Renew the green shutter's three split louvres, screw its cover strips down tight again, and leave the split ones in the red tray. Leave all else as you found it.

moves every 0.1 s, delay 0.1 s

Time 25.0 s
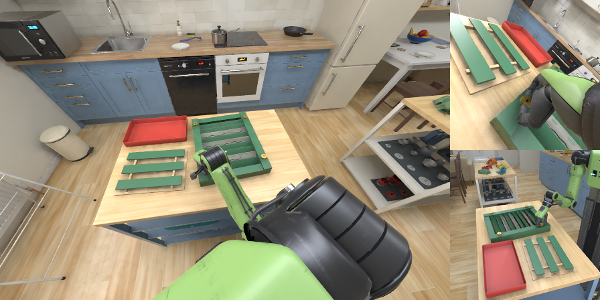C552 R475645341500600500445500583010t517529607i518564608m506545572r490541564e529631271 E465552

Rt495507498i505494498
R500500500t495508498i504493498
Rt496508498i503493498
Rt498508498i502493498
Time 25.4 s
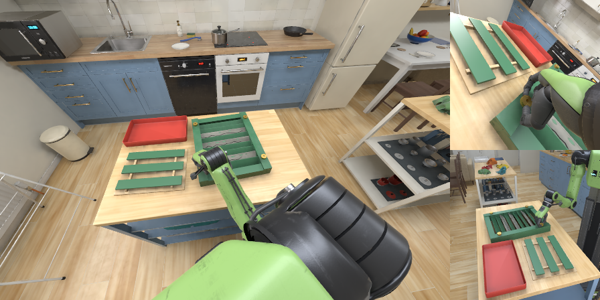C552 R475645341500600500445500583007t510531607i525562608m506545572r490541564e529632271 E465552

Rt497502500i503498500
Rt496500500i503501500
Rt496498500i503504500
Rt499497500i501504500
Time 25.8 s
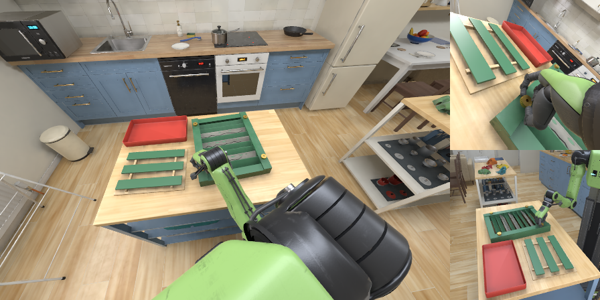C552 R475645341500600500445500583006t505532607i530561608m506545572r490541564e529631271 E465552

Rt505496500i496505500
Rt511496500i489505500
Rt513497500i487504500
Rt510499500i491501500
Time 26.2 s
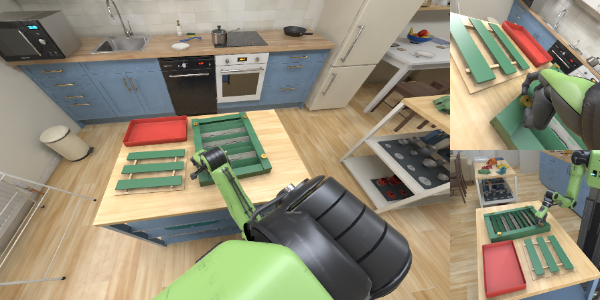C552 R475645341500600500445500583014t512527607i523567608m506545572r490541564e529631271 E465552

Rt505502499i496497499
Rt501505499i500493499
Rt500507498i501492498
Rt499506499
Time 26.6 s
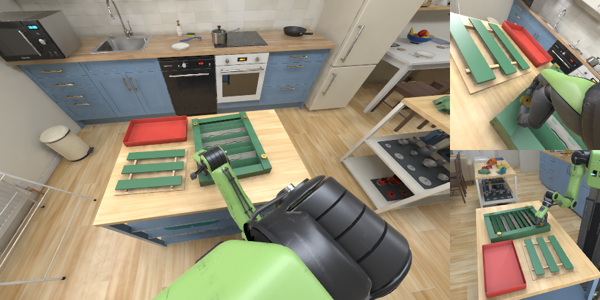C552 R475645341500600500445500583011t518529606i517565608m506545572r490541564e529631271 E465552

Rt498505498i501494498
Rt497505498i503494498
Rt496506498i504494498
Rt495507498i505494498
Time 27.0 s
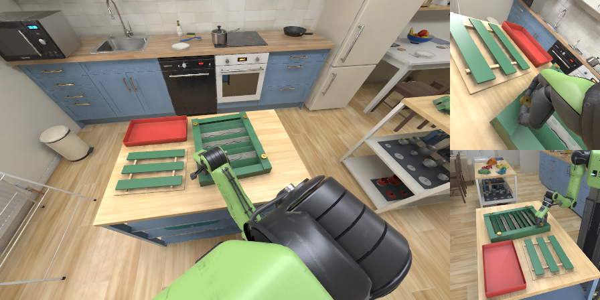C552 R475645341500600500445500583010t516529607i520564608m506545572r490541564e529631271 E465552

Rt495507498i504493498
Rt495508498i503493498
Rt497508498i502493498
Rt498508498i501493498
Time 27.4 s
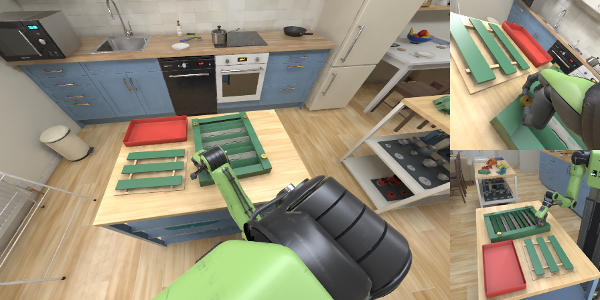C552 R475645341500600500445500583006t508532607i527561608m506545572r490541564e529632271 E465552

Rt497501500i503500500
Rt495498500i503503500
Rt497497500i503504500
Rt502496500i498505500
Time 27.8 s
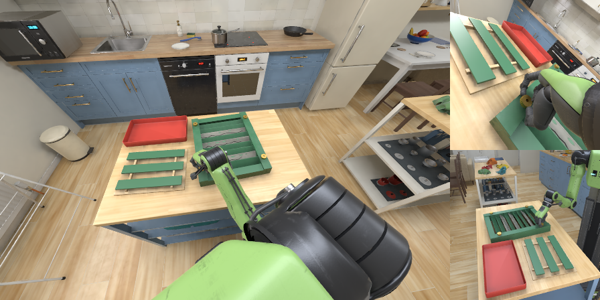C552 R475645341500600500445500583008t503531607i531562608m506545572r490541564e529631271 E465552

Rt509496500i492506500
Rt514496500i488505500
Rt512498500i489502500
Rt507501499i494498499
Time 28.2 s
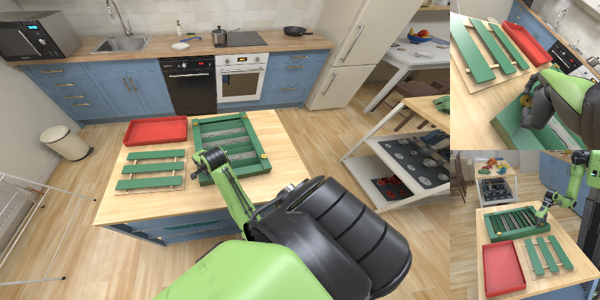C552 R475645341500600500445500583015t516527607i519569608m506545572r490541564e529631271 E465552

Rt503504499i499494499
Rt501507499i501492499
Rt499506499i501493499
Rt498505499
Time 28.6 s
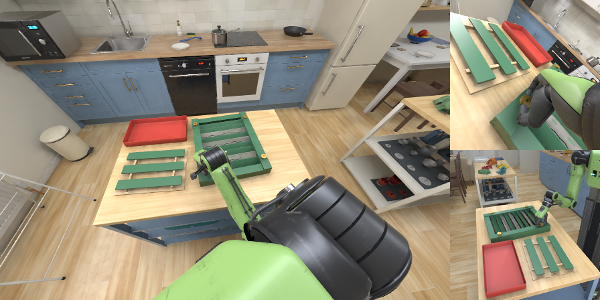C552 R475645341500600500445500583011t519529607i518564608m506545572r490541564e528631271 E465552

Rt497505498i502494498
Rt496506498i503494498
Rt495506498i504494498
Rt495507498i505493497
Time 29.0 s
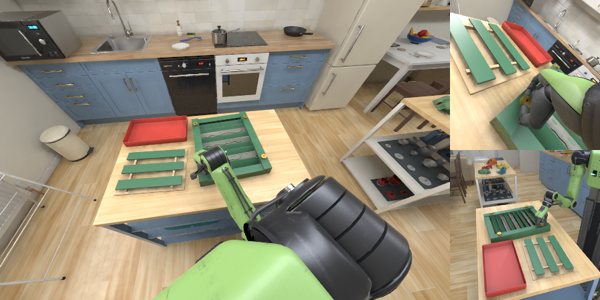C552 R475645341500600500445500583010t515530607i521564609m506545572r490541564e529631271 E465552

Rt495508498
Rt496508498i503492498
Rt497508498
Rt497502500i503498500
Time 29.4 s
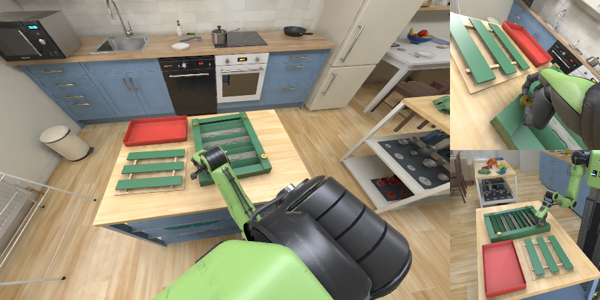C552 R475645341500600500445500583005t507532607i528560608m506545572r490541564e529632271 E465552

Rt496499500i503502500
Rt496497500i503504500
Rt500497500i500504500
Rt507496500i495506500
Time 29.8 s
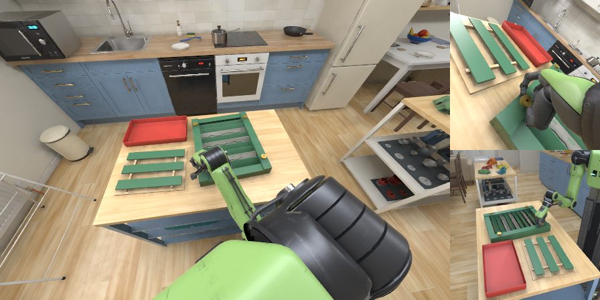C552 R475645341500600500445500583009t503530607i531563608m506545572r490541564e529631271 E465552

Rt512496500i489505500
Rt513497500i488504500
Rt509500499i492500499
Rt504503499i497496499
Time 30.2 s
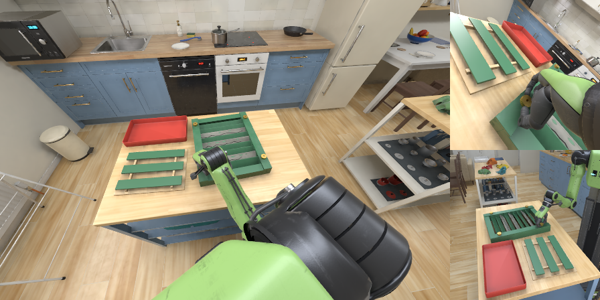C552 R475645341500600500445500583015t518527607i518568608m506545572r490541564e529631271 E465552

Rt501506499i500492499
Rt500507499i501492499
Rt499505499
Rt498505499i502494498
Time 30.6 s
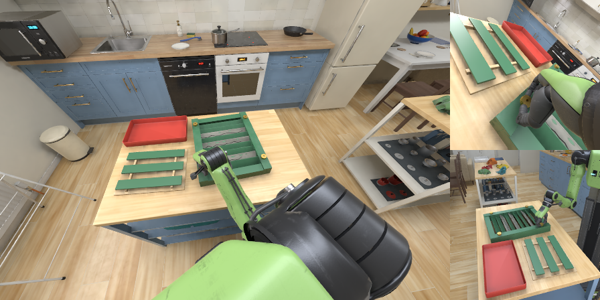C552 R475645341500600500445500583010t519529607i517564609m506545572r490541564e528631271 E465552

Rt496506498i503494498
Rt495506498i504494498
Rt495507498i504493498
Rt495507498i504493498
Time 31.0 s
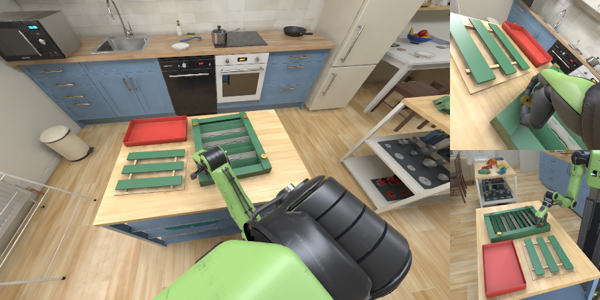C552 R475645341500600500445500583009t513530607i522563609m506545572r490541564e529632271 E465552

Rt496508498i503492497
Rt497508498i502493497
Rt499508498
Rt497500500i503501500
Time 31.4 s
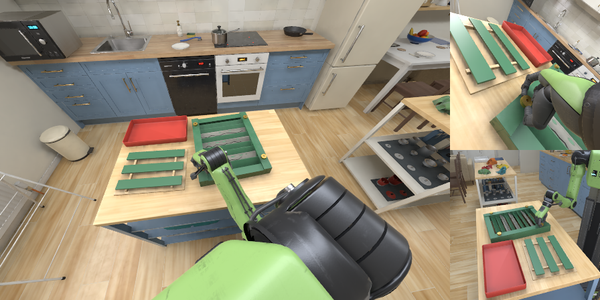C552 R475645341500600500445500583005t507533607i528560608m506545572r490541564e529632271 E465552

Rt496497500i504503500
Rt498497500i503504500
Rt503496500i497505500
Rt510496500i491505500
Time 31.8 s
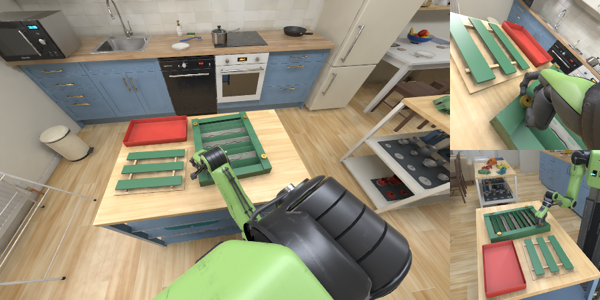C552 R475645341500600500445500583010t505530607i530564608m506545572r490541564e529631271 E465552

Rt514496500i487504500
Rt511498500
Rt506502499i495498499
Rt501505499i499494499
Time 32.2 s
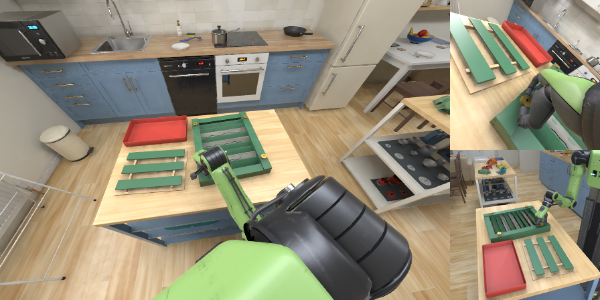C552 R475645341500600500445500583015t519527606i518568608m506545572r490541564e529631271 E465552

Rt500507499i501491499
Rt499506499i501493499
Rt498505499
Rt497505498i502494498
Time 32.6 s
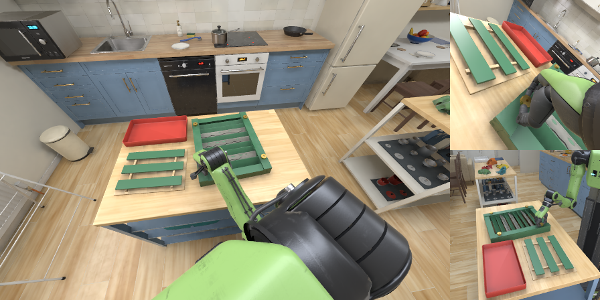C552 R475645341500600500445500583010t518529607i518564608m506545572r490541564e528631271 E465552

Rt496506498i504494498
Rt495506498i505494498
Rt495507498i505493498
Rt495508498i503493498
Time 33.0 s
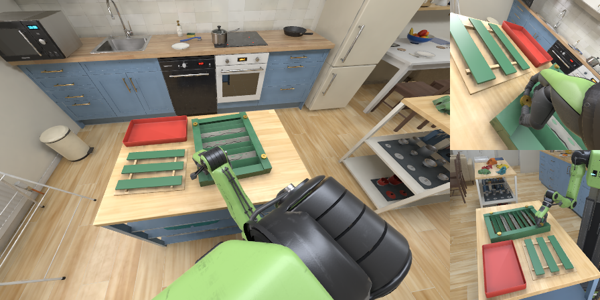C552 R475645341500600500445500583009t512530607i524563608m506545572r490541564e529632271 E465552

Rt497508498i502493498
Rt498508498i501493498
Rt497501500i503499500
Rt496498500i503503500
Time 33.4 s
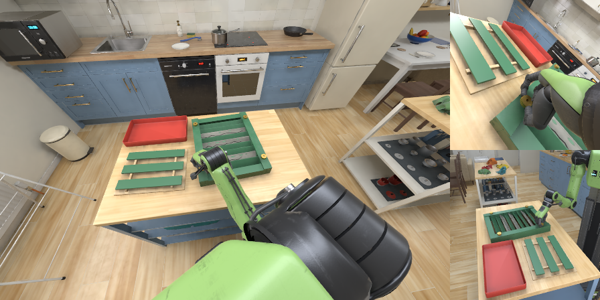C552 R475645341500600500445500583005t506533607i529560608m506545572r490541564e529632271 E465552

hold
Rt501497500i499505500
Rt508496500i494506500
Rt513496500i489505500
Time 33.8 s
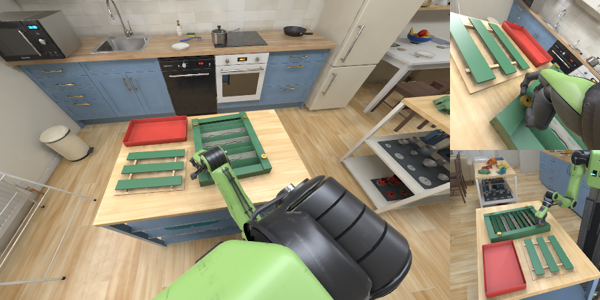C552 R475645341500600500445500583011t507529607i528566608m506545572r490541564e529631271 E465552

Rt513497500i489503500
Rt508500499i493499499
Rt503504499i498495499
Rt500507499i500492499
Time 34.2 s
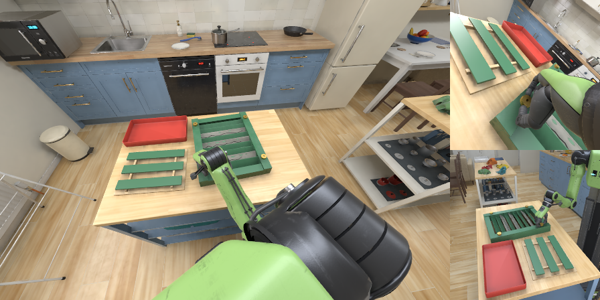C552 R475645341500600500445500583013t519528606i518566608m506545572r490541564e529631271 E465552

Rt499506499i501492499
Rt498505499
Rt498505498i502494498
Rt496505498i503494498
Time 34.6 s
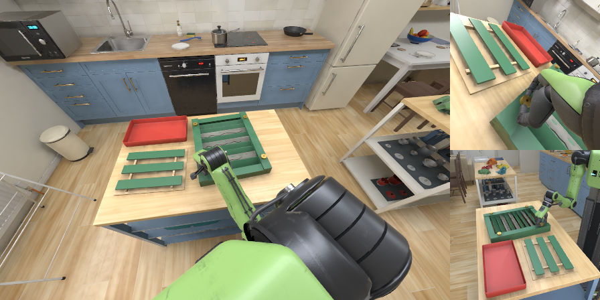C552 R475645341500600500445500583010t518529607i518564609m506545572r490541564e529631271 E465552

Rt495506498i504494498
Rt494507498i504493497
Rt495508498i504493497
Rt496508499i503493498
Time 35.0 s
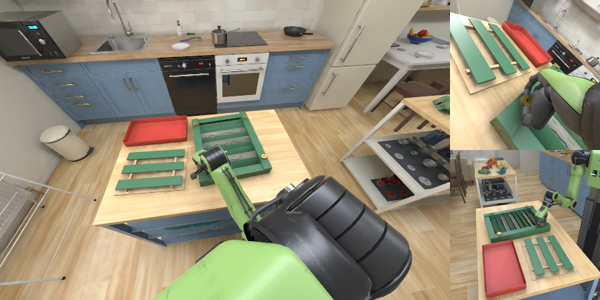C552 R475645341500600500445500583008t511531607i524562608m506545572r490541564e529632271 E465552

Rt498508498i502493498
Rt500507499
Rt499503499i500498499
Rt497499500i502502500
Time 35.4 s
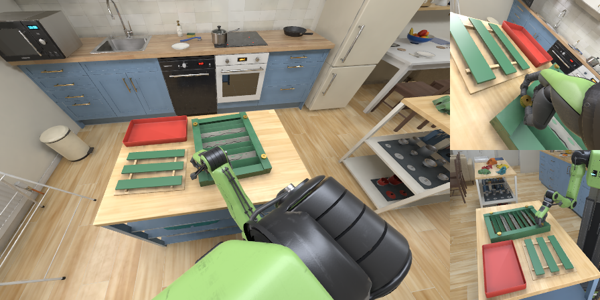C552 R475645341500600500445500583004t507533607i529560608m506545572r490541564e529632271 E465552

Rt496497499i503504500
Rt499497500i501504500
Rt505496500i495505500
Rt511496500i490505500
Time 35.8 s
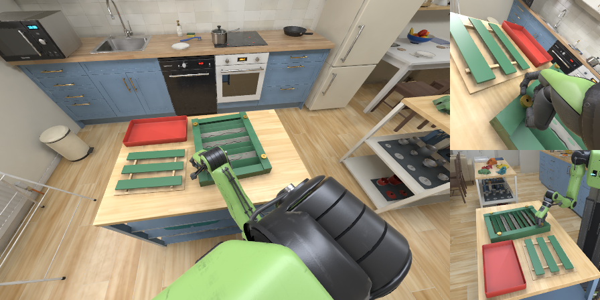C552 R475645341500600500445500583010t505530607i529565608m506545572r490541564e529631271 E465552

Rt512497500i489504500
Rt499500500i501500500
Rt501498500i498501500m500499502r500499501
Rt503498500i496501500m500499503r500499502
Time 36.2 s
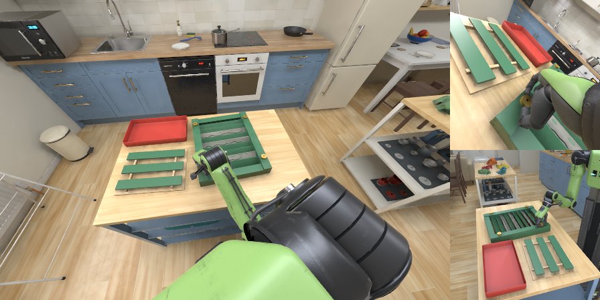C552 R475645341500600500445500583014t512527607i523568608m506544572r490541565e529631271 E465552

Rt506500500i494498500
Rt503505500i497495500m500500501
Rt501505500i500494500
Rt501504499i501494499
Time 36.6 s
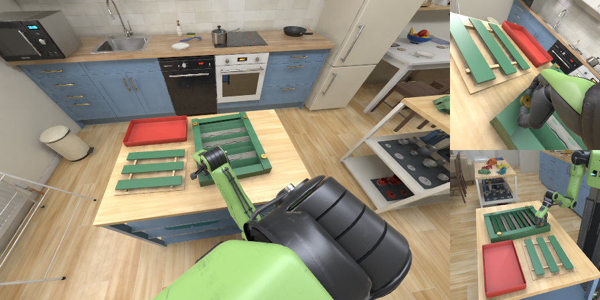C552 R475645341500600500445500583011t517528607i517565609m506544574r490540566e529631271 E465552

Rt500499499i500498498
Rt500502498i500496497m500500498r500500498
Ri501496498m500500497r500500497
Rt501504499m500500497
Ri501496499m500500497r500500497
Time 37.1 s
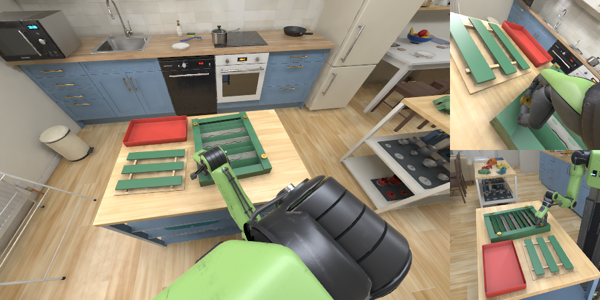C552 R475645341500600500445500583010t517529606i518564608m506544572r490540564e529631271 E465552

Rt500503499m500500497r500500497
Ri500495498m500500497
Rm500500497r500500497
hold
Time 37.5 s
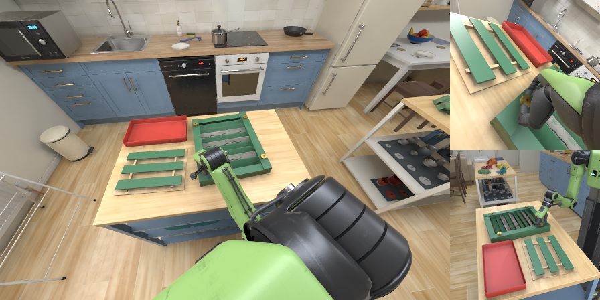C552 R475645341500600500445500583010t517529606i518564608m506544568r490540560e529631271 E465552

Rm500500497r500501498
hold
hold
Rm500501499r500501499
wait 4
Rt500505498
Rt500501499i500500499m500500501r500500501
Rt500497500i500505500m500500502r500499502
Rm500500503r500499503
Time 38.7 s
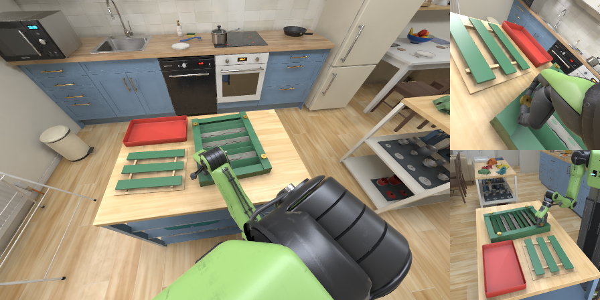C552 R475645341500600500445500583011t517529606i517565608m506545565r490542558e529631271 E465552

Rm500500503
Rm500500503r500500502
Rr500500502
Rt500501500i500499500
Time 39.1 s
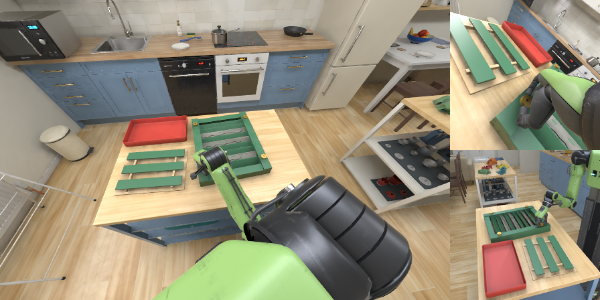C552 R475645341500600500445500583016t517526606i518569608m506545569r490541562e529632271 E465552

Rt500503499i500496499m500500501
Rt500506499i500492499r500500501
Rt500507499i501491499m500500501
Rt499506499m500500501r500500501
Rt498506499i502494498
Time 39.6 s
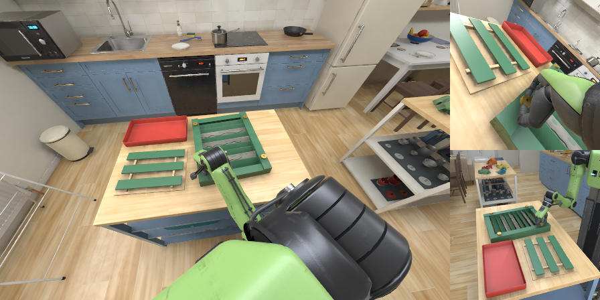C552 R475645341500600500445500583010t517529606i518564608m506544570r490541563e528631271 E465552

Rt497506498i503494497m500500501
Rt496506498i504494498
Rt496507498i504494498
Rt496507498i504493498r500500501
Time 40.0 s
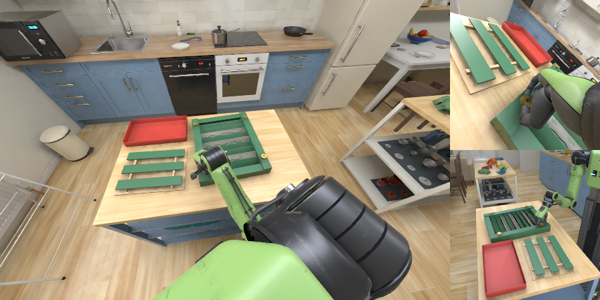C552 R475645341500600500445500583009t513530607i521563608m506544571r490541563e529632271 E465552

Rt497508498i503493498
Rt498508498i502493498
Rt499508498
Rt497501500i503500500
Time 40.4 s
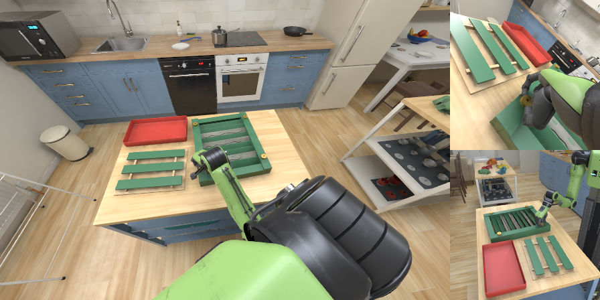C552 R475645341500600500445500583005t508532606i528560608m506544571r490541564e529632271 E465552

Rt496498500i504503500
Rt497497500i503504500
Rt502496500i498505500
Rt508496500i492505500
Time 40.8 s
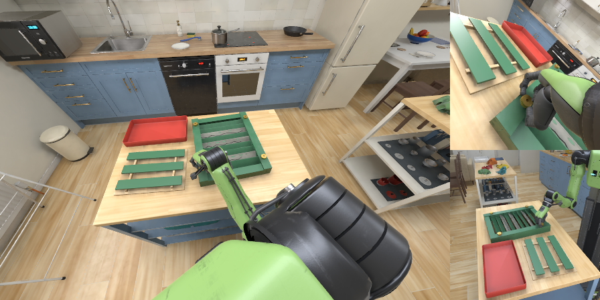C552 R475645341500600500445500583008t504531607i531563608m506544571r490541564e529631271 E465552

Rt512496500i488505500
Rt511498500i490502500
Rt506501499i494498499
Rt502505499i498494499
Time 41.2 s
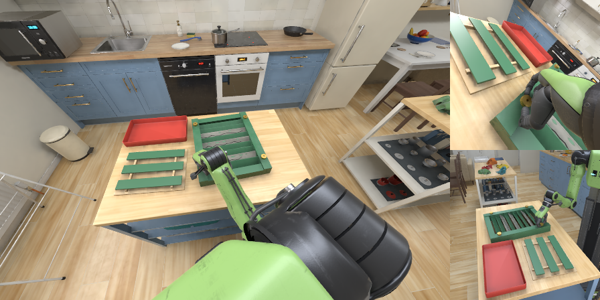C552 R475645341500600500445500583015t516527607i519568608m506544571r490541564e529631271 E465552

Rt501507498i501492498
Rt499506499i501493499
hold
Rt498505498i502494498
